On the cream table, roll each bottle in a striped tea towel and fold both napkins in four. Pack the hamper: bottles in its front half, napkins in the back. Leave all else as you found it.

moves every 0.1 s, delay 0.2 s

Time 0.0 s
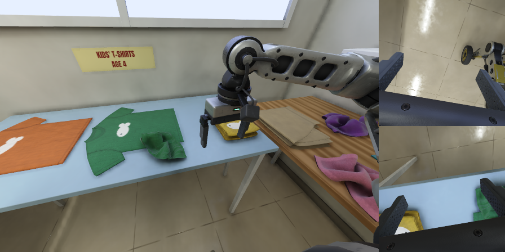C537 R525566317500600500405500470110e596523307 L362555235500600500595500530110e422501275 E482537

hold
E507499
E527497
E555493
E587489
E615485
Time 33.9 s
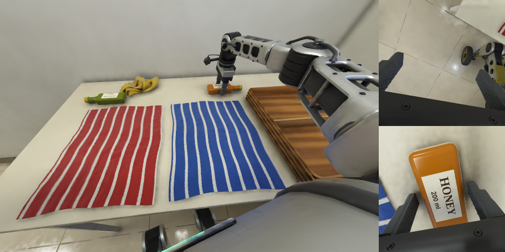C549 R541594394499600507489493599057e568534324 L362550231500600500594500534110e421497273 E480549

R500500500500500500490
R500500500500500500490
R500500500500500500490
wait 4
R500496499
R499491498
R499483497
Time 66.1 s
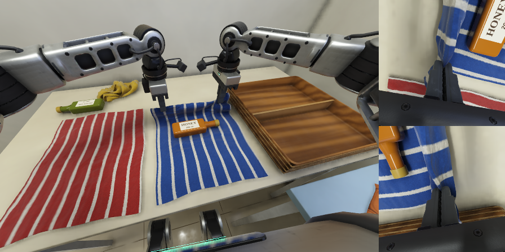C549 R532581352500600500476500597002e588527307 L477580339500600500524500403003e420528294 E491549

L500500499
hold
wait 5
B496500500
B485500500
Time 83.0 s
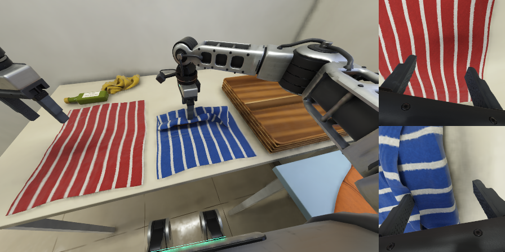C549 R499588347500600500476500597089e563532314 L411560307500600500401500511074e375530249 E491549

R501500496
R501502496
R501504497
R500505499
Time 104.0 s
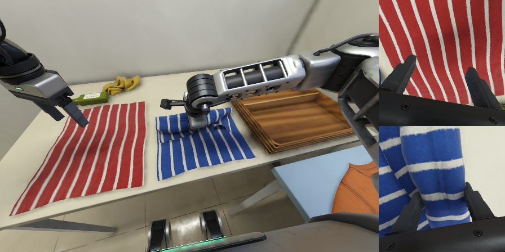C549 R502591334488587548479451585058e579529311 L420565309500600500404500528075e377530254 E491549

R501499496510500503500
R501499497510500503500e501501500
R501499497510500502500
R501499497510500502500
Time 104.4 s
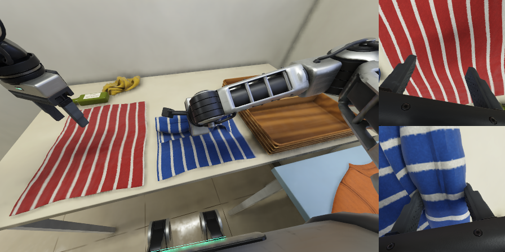C549 R502590332485578561481438576059e579530311 L420565309500600500404500528075e377530254 E491549

R501500496510500502500
R501500496510500503500
R501500497510500503500
R501500497510500502500
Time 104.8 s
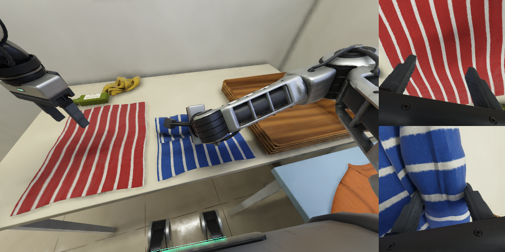C549 R503590331482567572484426565059e579533311 L420566309500600500404500528075e377530254 E491549

R500501496510500502500e489502503
R498501495510500503500e476480507
R499501496509500503500e456454507
R501502497509500502500e446447504
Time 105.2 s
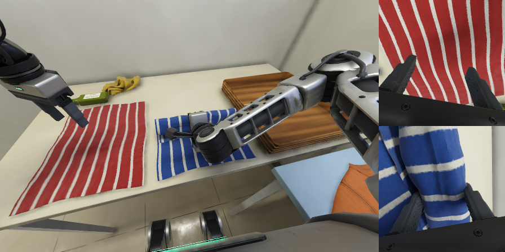C549 R502589329479554582487416552059e573530313 L420564309500600500404500528075e377529255 E491549

R503502498508500501500e447459498
R502501499506501501500e459478496
R502501500504501500500e474491496 L500500500
Re489496498
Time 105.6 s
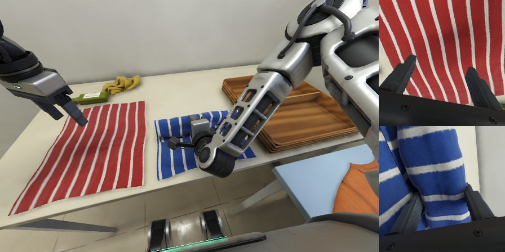C549 R503589328478542588490409541059e552514313 L420564309500600500404500528075e377529255 E491549

hold
hold
hold
R500500500500500500500
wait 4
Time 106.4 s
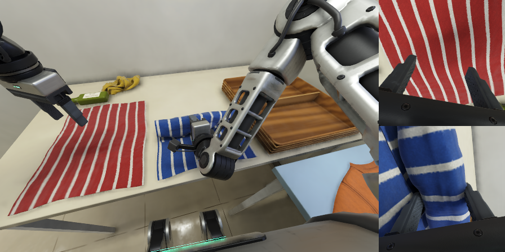C549 R503589328478541589490409540059e549512312 L420564309500600500404500528075e377529254 E491549

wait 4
R500500500500500500510
R500500500500500500505
hold
hold
R500501499
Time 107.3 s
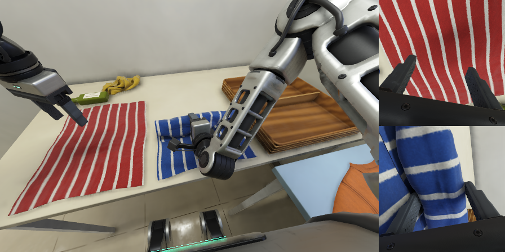C549 R503589328478541589490409539063e549512312 L420564309500600500404500528075e377529255 E491549

R501500498
R502498496
R502497494
R501496493
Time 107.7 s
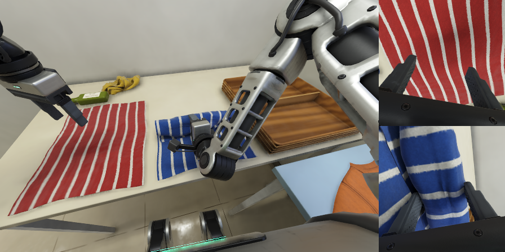C549 R504588327478541589490409540064e549512312 L420564309500600500404500528075e377529254 E491549

R501496493
R501496494500500500503
R501497496498500500500
R500498499496500499500
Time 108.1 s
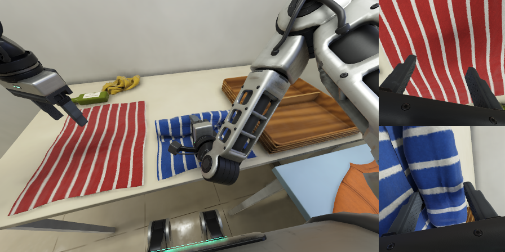C549 R504587324478541588490409540067e549511312 L420564309500600500404500528075e377529254 E491549

R500498499493500498500
R500497498491500497504
R501496498488500497500
R501495497487500497500
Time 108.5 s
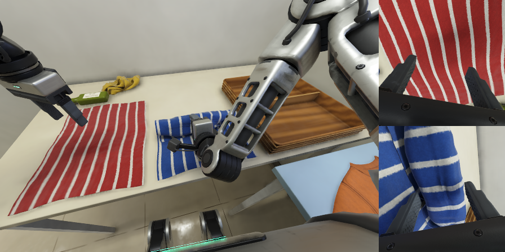C549 R504586323479550584488413548071e553507311 L420564309500600500404500528075e377529254 E491549

R501494496486500497500
R501495496486500496505e516479489
R501495497486500496500
R501494497487500497500
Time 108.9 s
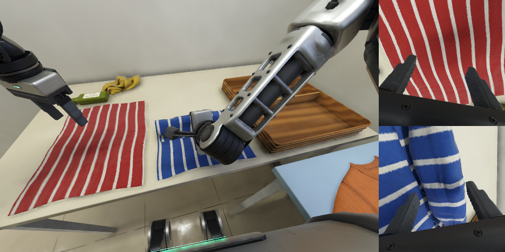C549 R505583322482567572483426565076e562498307 L420564309500600500404500528075e377529254 E491549

R500494497489500498500
R500496497491500498500
R500497498493500498500
R501498499495500499503
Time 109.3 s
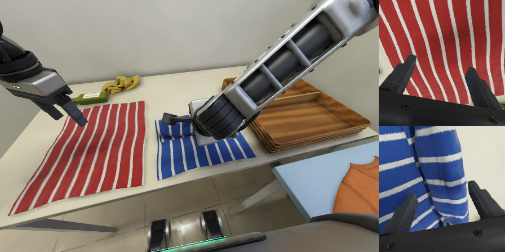C549 R505581320485579559481439577076e567492303 L420564309500600500404500528075e377529254 E491549

hold
R500500500
hold
hold
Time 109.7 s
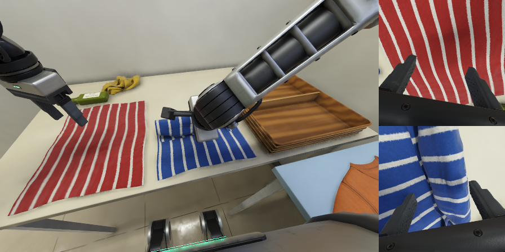C549 R505581320486582555480443580079e569492302 L420564309500600500404500528075e377529254 E491549

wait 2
R500500501498500499500
R500501502496500499500
R499501504494500499500
R499501505492500498500
R498501507490500497500e500497498
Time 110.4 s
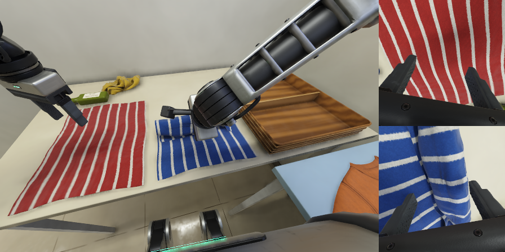C549 R505581321487584552480446582079e570492302 L420564309500600500404500528075e377529254 E491549

R498501507488500497500
R498501507487500497500
R498501507487500497500
R498501507487500496500
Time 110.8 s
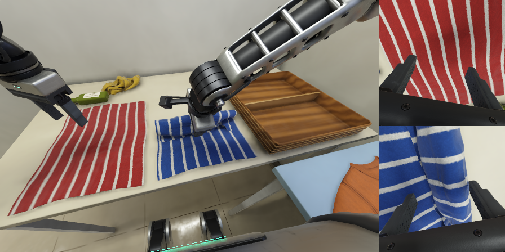C549 R504581324491592537478461590079e570492302 L420564309500600500404500528075e377529255 E491549

R499502507487500496500
R498505505487500497500
R499509504487500497497
R499512502489500497500
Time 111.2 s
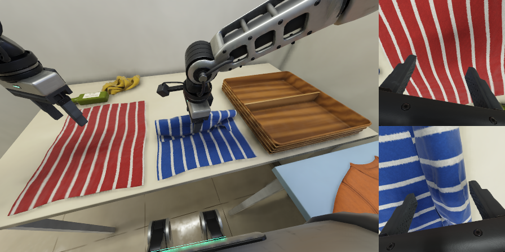C549 R504582327496598518477481595079e569497305 L420564309500600500404500528075e377529254 E491549

R500513501491500498500
R501511500494500499500
R501508500496500499500
hold
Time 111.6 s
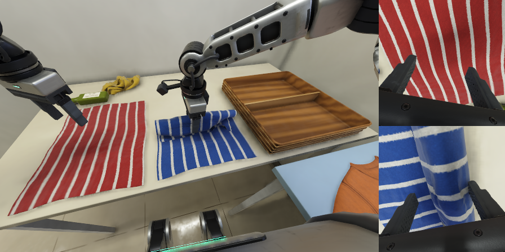C549 R503587328499600502476498597076e567503308 L420564309500600500404500528075e377529254 E491549

R500501500
hold
hold
hold
